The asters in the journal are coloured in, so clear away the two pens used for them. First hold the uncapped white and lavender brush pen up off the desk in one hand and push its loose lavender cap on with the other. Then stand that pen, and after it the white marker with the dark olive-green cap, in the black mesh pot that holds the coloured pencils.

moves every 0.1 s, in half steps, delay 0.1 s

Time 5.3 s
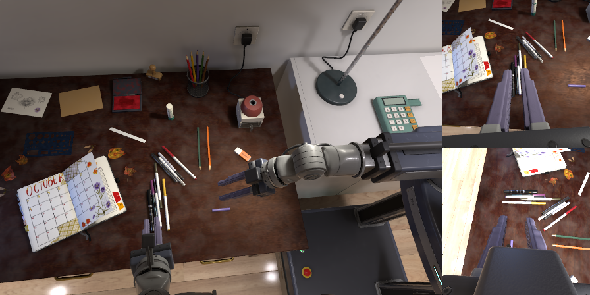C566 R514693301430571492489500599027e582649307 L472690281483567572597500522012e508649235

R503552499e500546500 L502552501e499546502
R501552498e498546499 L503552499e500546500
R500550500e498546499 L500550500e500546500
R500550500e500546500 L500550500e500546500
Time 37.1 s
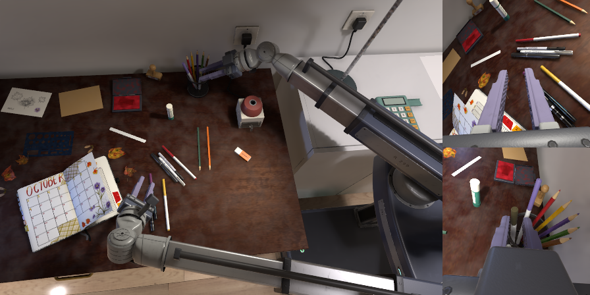C566 R498716411417556503492483598018e569680392 L461719315505562579582543461024e483680261

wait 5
R501498498
hold
hold
R512494500
R524488499500500504500
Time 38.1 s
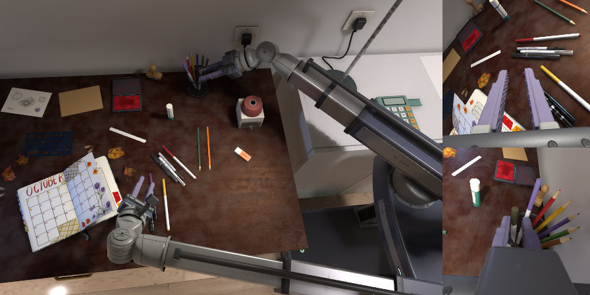C566 R498716411417556503492483598016e569680393 L461719315505562579582543461024e483680261

R542480500499498509500
R553474502499498513512
R563466504499498516500
R567462502498496518524
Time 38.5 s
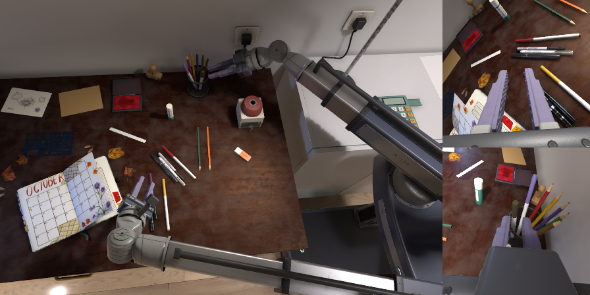C566 R508711411413549501492484598016e581680393 L461719315505562579582543461024e483680261

R567466502499496516500
R557474503500498512500
R544480501500500507500
R531486500500500504500
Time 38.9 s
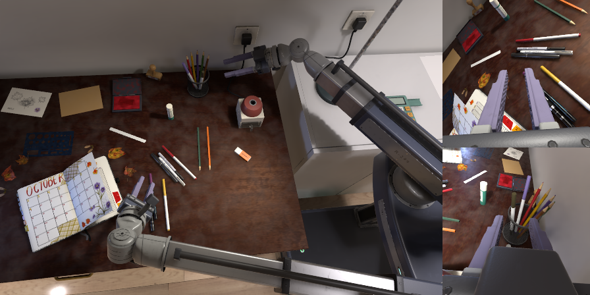C566 R520706412409541499492483598040e594680393 L461719315505562579582543461024e483680261

R514490500501500503500
hold
hold
hold
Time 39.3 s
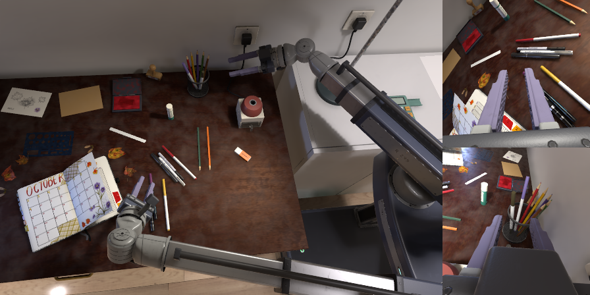C566 R522705412408540499492483598040e595680393 L461719315505562579582543461024e483680261

hold
hold
hold
hold
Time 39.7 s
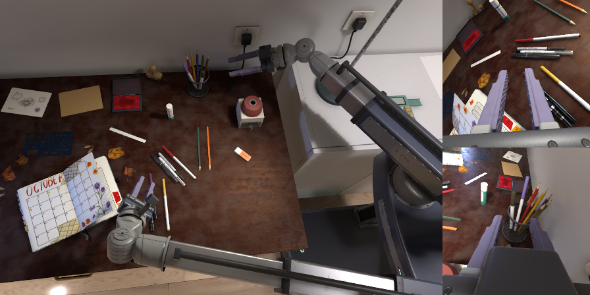C566 R522705412408540499492483598040e595680393 L461719315505562579582543461024e483680261

hold
hold
hold
hold
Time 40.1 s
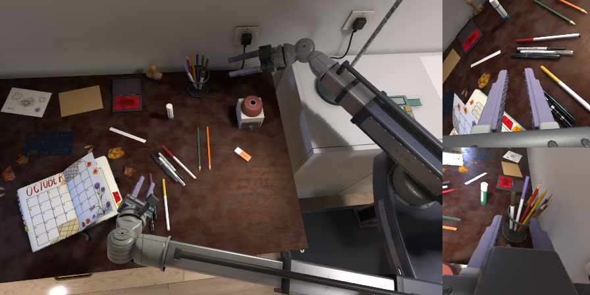C566 R522705412408540499492483598040e595680393 L461719315505562579582543461024e483680261

done
